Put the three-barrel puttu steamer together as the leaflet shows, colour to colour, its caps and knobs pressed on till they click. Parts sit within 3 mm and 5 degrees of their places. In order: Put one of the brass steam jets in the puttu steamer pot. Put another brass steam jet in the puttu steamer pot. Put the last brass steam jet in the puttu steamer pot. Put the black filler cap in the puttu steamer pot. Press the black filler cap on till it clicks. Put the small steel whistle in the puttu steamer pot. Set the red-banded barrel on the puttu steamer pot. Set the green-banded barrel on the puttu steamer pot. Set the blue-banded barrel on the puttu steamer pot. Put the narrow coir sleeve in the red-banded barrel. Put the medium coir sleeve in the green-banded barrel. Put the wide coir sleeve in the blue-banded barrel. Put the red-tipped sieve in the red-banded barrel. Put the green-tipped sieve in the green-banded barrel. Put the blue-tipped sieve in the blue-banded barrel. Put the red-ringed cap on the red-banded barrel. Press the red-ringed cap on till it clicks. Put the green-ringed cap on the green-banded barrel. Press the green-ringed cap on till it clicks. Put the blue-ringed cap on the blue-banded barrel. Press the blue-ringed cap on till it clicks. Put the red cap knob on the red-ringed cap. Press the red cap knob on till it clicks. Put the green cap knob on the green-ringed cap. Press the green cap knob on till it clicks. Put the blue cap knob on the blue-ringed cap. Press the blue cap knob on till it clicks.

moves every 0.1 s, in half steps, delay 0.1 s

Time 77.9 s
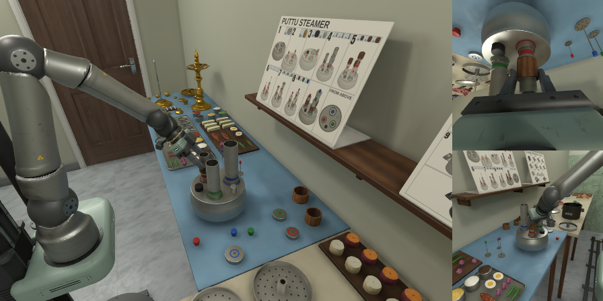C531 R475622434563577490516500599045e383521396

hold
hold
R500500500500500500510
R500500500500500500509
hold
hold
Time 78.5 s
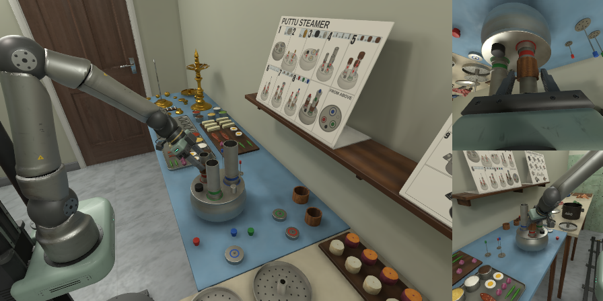C531 R475623434564577490516500599054e383521397

R500488500
R500466500
R500442500
R502422499
R517414493501500502500
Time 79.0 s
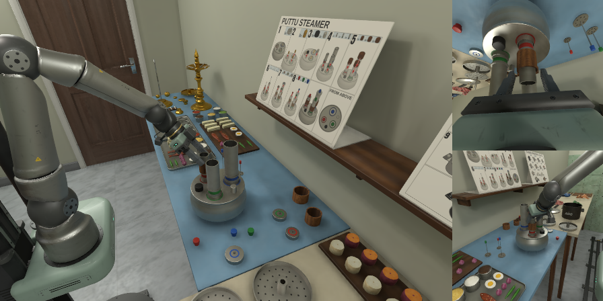C531 R475615434564577490516500599054e382519391

R538414483500500504500
R563428473500500504500
R583450464500500504500
R595468460500500504517
R598482458501500506500
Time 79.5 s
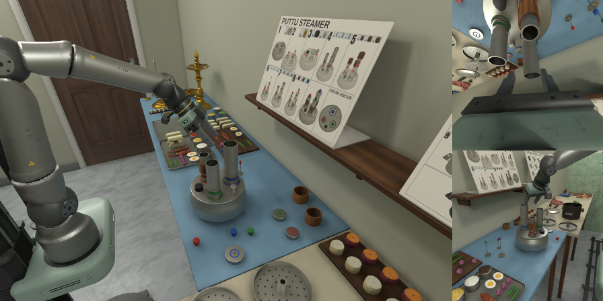C531 R488595428561579490516500599054e382519386

R599492455501500506500
R600500457500500504500
R599512460501498506500
R595526462501498506500
R593542465501500506500
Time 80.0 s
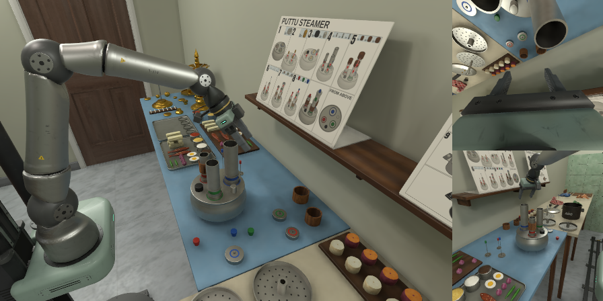C531 R515593416555583491516500599071e397524401

R587554471501500506500
R582566474501500506500
R576574475501500506500
R571580480501500506500
R566586483501500506500
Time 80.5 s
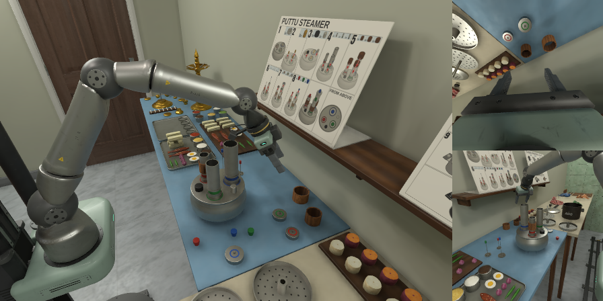C531 R540609407549587492516500599071e423537406

R561588486501498506500
R556590489500498504500
R554594490500500504500e566574503
R551594492500500504500
R542582492502500503500
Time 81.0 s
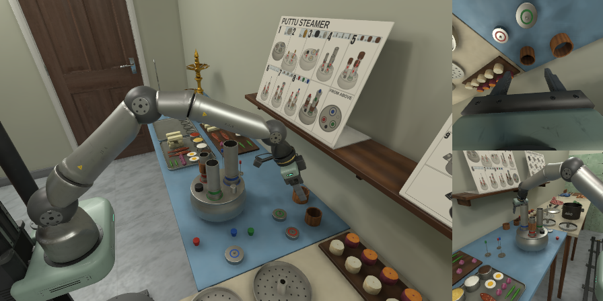C531 R557634403544590493516500599071e444556406

R529558495
R516534500500500500500
R507514500
hold
hold
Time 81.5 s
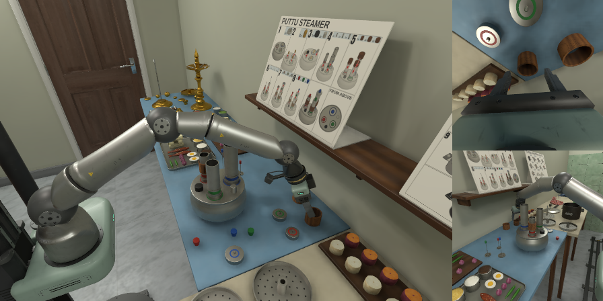C531 R564648402542591493516500599071e453568405

R500500500
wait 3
R503508501
R507520500501500502500
R513532499
R517538497
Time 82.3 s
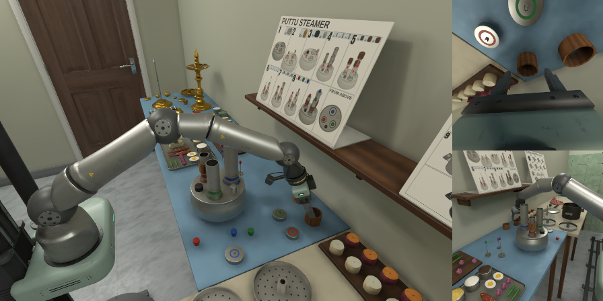C531 R565650402542591494516500599071e454570404

R515530498
R510520497
R504510500
R501504502
hold
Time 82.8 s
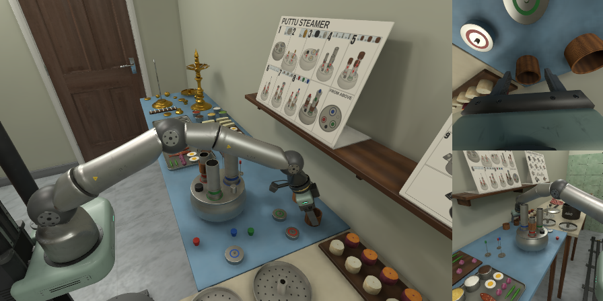C531 R568657401541591494516500599071e458576403

R500500500
R500500500500500500477
hold
R500500500
hold
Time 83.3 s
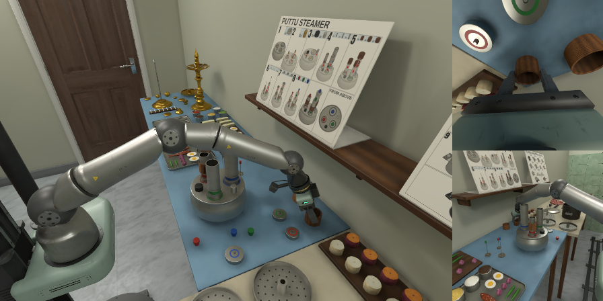C531 R568657401542591494516500599052e457576403

R500498500
R498480501
R494458501
R476434502
R454422503
R437418506
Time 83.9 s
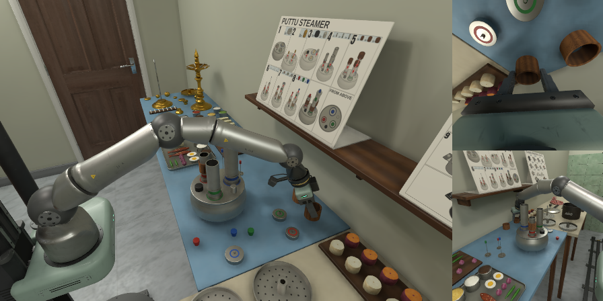C531 R566649402542591494516499599052e454570404

R431426507
R426432508
R422434508
R418436510
R418438510
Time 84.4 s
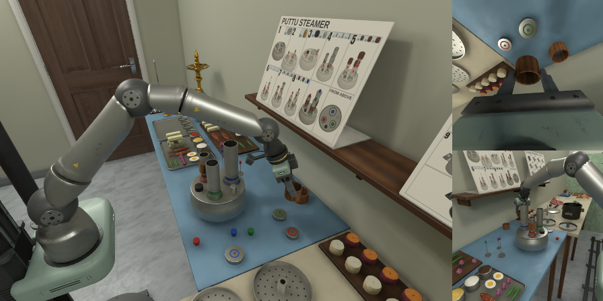C531 R546628404542590494516499599052e435547406

R418442510
R415442509
R414442507
R413444508
R414446510
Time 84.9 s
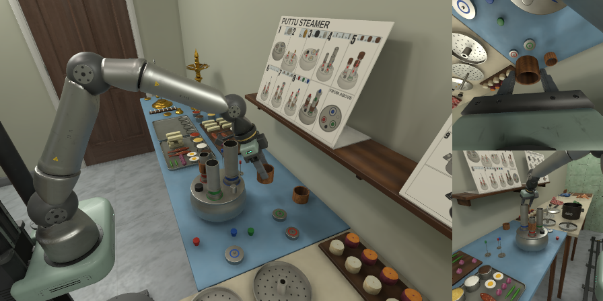C531 R523611407542591494516499599052e412530403

R414446510
R413448508
R411450509
R412458511
R416468511
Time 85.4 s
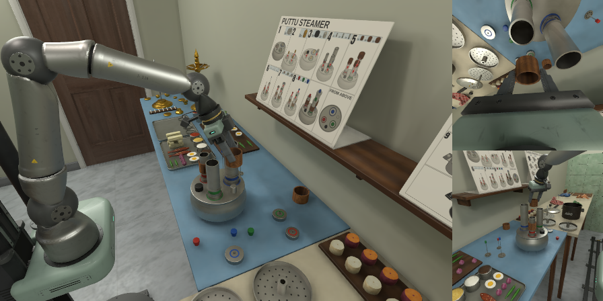C531 R498597410542591494516499599052e389520390

R438490508
R461508504
R483512503
hold
R501502502
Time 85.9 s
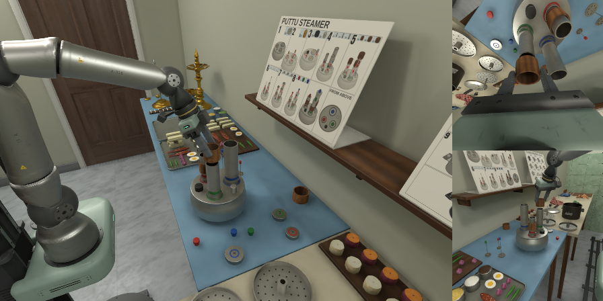C531 R483595412542591494516500599052e380518378

hold
hold
hold
hold
R500510500
R497520499
